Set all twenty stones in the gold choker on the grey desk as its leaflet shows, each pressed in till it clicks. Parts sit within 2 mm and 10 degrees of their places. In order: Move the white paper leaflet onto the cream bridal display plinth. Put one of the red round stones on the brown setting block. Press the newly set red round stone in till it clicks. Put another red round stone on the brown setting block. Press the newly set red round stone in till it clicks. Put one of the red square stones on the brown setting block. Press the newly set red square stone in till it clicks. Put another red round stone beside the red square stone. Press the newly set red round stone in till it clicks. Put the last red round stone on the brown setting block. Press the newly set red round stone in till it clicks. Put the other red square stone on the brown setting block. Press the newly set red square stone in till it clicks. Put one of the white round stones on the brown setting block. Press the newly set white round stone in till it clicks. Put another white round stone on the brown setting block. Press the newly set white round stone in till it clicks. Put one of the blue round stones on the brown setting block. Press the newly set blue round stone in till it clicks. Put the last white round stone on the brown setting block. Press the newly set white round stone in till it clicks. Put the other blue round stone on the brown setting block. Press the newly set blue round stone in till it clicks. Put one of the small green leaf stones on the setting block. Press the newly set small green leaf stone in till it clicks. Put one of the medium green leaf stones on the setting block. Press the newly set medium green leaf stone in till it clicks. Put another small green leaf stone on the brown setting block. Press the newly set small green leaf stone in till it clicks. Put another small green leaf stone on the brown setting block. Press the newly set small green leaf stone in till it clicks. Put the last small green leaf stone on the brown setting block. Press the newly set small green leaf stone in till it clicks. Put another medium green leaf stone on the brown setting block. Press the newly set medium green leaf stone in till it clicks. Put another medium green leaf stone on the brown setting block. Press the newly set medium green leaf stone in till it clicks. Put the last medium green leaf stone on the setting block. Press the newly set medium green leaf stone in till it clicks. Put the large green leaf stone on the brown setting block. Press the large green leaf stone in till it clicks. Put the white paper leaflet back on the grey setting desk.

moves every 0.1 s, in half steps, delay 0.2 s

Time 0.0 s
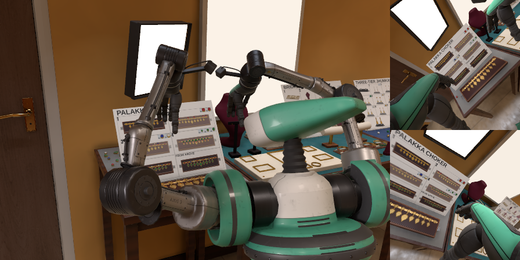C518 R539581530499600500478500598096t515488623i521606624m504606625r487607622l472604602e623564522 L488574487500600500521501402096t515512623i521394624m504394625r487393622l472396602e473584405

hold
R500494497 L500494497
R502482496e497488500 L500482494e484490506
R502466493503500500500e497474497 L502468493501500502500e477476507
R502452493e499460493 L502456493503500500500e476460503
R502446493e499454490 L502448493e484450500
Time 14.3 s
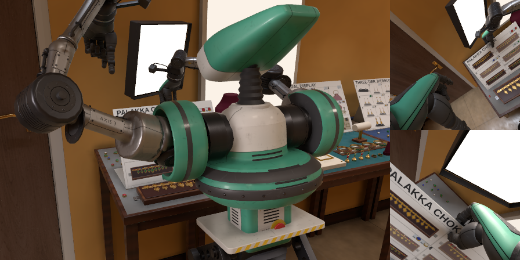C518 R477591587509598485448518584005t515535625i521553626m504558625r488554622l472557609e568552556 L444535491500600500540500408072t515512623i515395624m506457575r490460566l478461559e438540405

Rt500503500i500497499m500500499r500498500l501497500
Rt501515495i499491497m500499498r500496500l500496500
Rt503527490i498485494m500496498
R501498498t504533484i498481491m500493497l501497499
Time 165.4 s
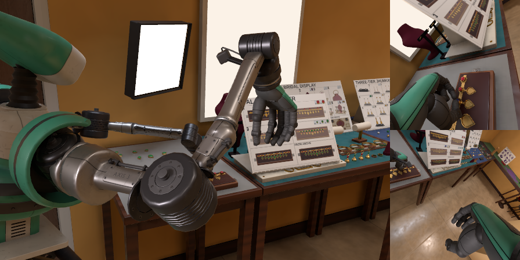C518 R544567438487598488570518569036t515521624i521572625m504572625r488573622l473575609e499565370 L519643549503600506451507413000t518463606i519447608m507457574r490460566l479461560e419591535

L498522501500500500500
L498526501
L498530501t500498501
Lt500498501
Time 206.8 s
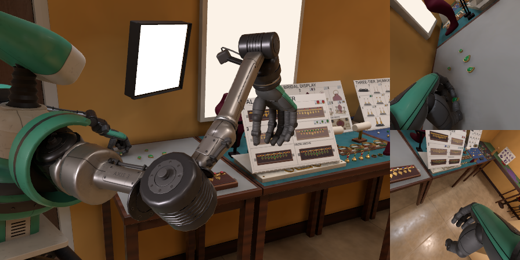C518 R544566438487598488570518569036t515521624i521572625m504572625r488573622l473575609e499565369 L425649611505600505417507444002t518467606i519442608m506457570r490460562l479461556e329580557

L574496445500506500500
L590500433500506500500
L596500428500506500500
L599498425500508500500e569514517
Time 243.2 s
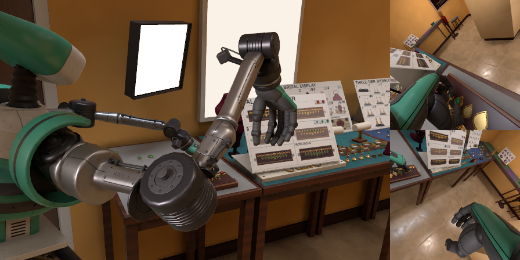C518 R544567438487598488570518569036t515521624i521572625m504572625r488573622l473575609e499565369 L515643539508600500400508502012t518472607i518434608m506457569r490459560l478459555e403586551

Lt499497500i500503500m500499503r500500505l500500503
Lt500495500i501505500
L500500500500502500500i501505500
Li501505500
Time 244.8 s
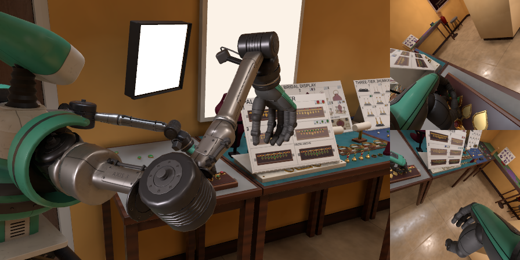C518 R544566438488598488570517569036t515521624i521572625m504572625r488573622l473575609e499565369 L515644539508600501400508503000t517461605i520449607m506456574r490460566l479461559e404587551

L498528501
L501516502
L501504502e501492502
L500502500
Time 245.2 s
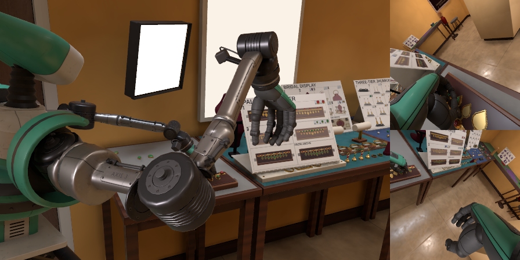C518 R544566438488598488570517569036t515521624i521572625m504572625r488573622l473575609e499565369 L515644539508600501400508503000t517460605i520448607m506456574r490460566l479461559e404587551

Lt501498499i500503499
Lt502491494i502510494m500500497r500500497l500500498
Lt503484489i503516488l501500497
L498502501t503483488i504516488l501500498
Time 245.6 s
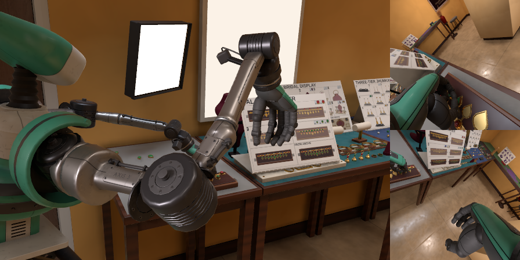C518 R544567438487598488570518569036t515521624i521572625m504572625r488573622l473575609e499565370 L515644539507600501400507503000t517459606i519449608m506456574r490460566l479461559e404586551

L500494500t502490494i502508493
L497488502t500503499i499493499m500500501r500500502l500500502
L490482510499496498500t500515500i498484500m500500502
L477484523500490500500t500514500i498483501
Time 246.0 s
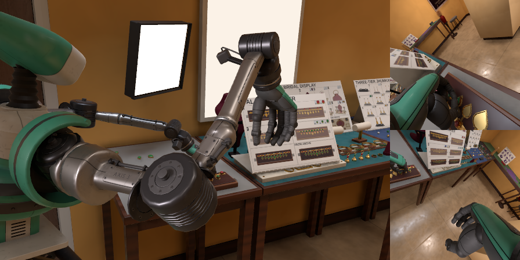C518 R544567438487598488570518569036t515521624i521572625m504572625r488573622l473575609e499565370 L515643539507600501400507503000t517459606i519449607m507456572r490460563l479461557e404586551

L454490546500482500500t500512502m500500502r500500501l500500501
L435496566498474501500t500505501
L419500581498468501500e419488543
L412500586500466500500e414488539
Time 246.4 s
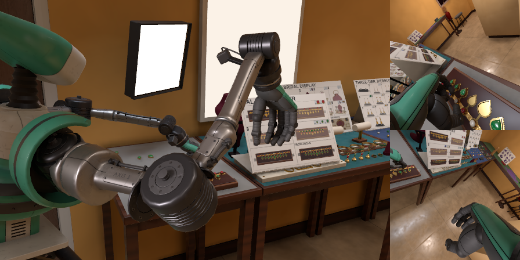C518 R544567438487598488570518569036t515521624i521572625m504572625r488573622l473575609e499565370 L507641548507600501401507491015t517474606i517432607m507456574r490460566l479461559e395584557

L410506590500464500500e413494532
L409516591498464501500e416502525
L410522590500464503500e420502517
L410526590501466502500e423504512
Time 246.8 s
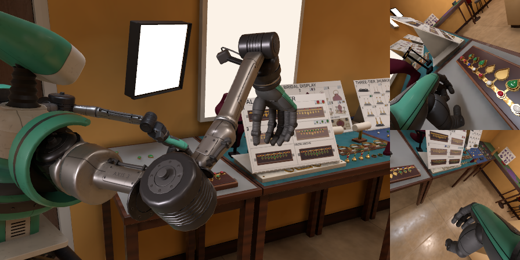C518 R544566438487598488570518569036t515521624i521572625m504572625r488573622l473575609e499565369 L490642563507600502405508469016t517475607i517431607m507456574r490460566l479461559e381583562

L410522590501466502500e425502508
L409518589500464500500e428498505
L410510590500464500500
L412508589500464500500
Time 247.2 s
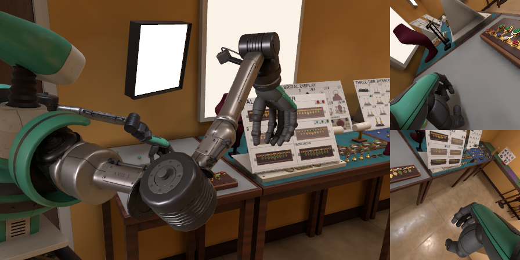C518 R544567438487598488570518569036t515521624i521572625m504572625r488573622l473575609e499565369 L468647583506600504417508444016t517475607i517431607m507456574r490460566l479461559e361583564

L416508584500466503500
L424508575500470503500
L445506556500478500500
L464506535500486500500
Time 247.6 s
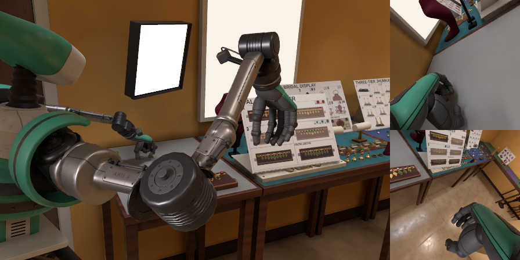C518 R544566438487598488570518569036t515521624i521572625m504572625r488573622l473575609e499565369 L452648598505600505431507428016t517475607i517431607m507456574r490460566l479461559e351583563

L484502515
hold
hold
hold
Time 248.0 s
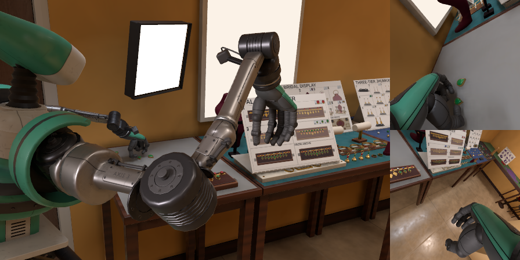C518 R544566438487598488570518569036t515521624i521572625m504572625r488573622l473575609e499565369 L446649605504600505438507422016t517475607i517431607m507456574r490460566l479461559e347583563

L500500500
L500504500
L501512502502500499500
L501518502
L500518500
L500512500
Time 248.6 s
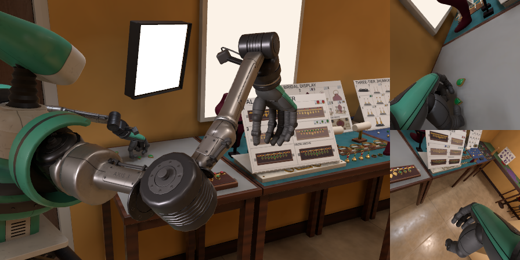C518 R544566438487598488570518569036t515521624i521572625m504572625r488573622l473575609e499565369 L446650605505600506438507422016t517475607i517431607m507456574r490460566l479461559e347583563

hold
hold
hold
Lt500497500i500502500
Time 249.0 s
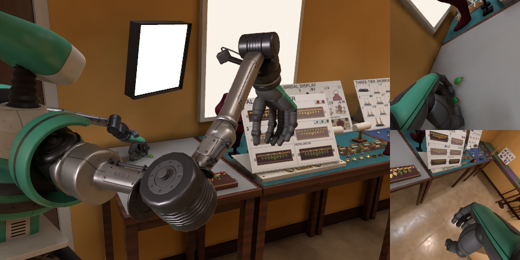C518 R544567438487598488570518569036t515521624i521572625m504572625r488573622l473575609e499565369 L446653605505600506438508422016t517475606i517432607m507456574r490460566l479461559e347584562

Lt500495500i500505500
hold
Li500505500
Li500505500
Lt500498500
Lt500498500i500505500
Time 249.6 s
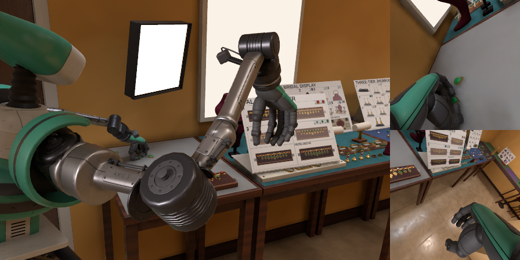C518 R544567438487598488570518569036t515521624i521572625m504572625r488573622l473575609e499565369 L446653605505600506438508422009t517470606i518437608m507456574r490460566l479461559e347584563

Lt501497500i501505500
Lt500500499i500501499m500500499
Lt501497498i501503497m500500497r500500498l500500498
L500498500r500500497l501500497
L500486500t501496499i501505498m500500497e498488501
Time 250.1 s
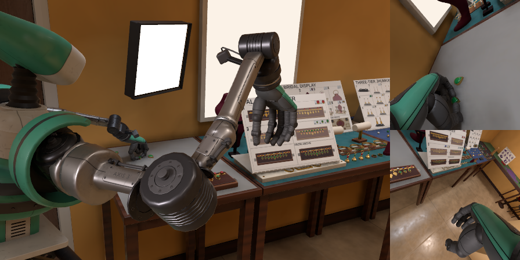C518 R544567438487598488570518569036t515521624i521572625m504572625r488573622l473575609e499565369 L446653605505600506438508422006t517469606i518440608m507456573r490460565l479461559e347584563

L502474499t500497499m500500497r500500497l501499497
L509470488m500500497r500500497
L520476474m500500497l500500498
L540486451m500500497r500500497l500500498
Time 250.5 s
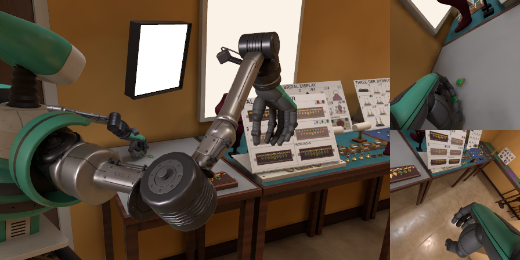C518 R544566438487598488570518569036t515521624i521572625m504572625r488573622l473575609e499565369 L446650605505600506438508422005t518468606i518440608m507456570r491460562l479460556e347582563

L558496432
L573500415m500500497r499499497l500499498
L578498408e575510502
L580494404500498500500m500500497l500499498e583506499
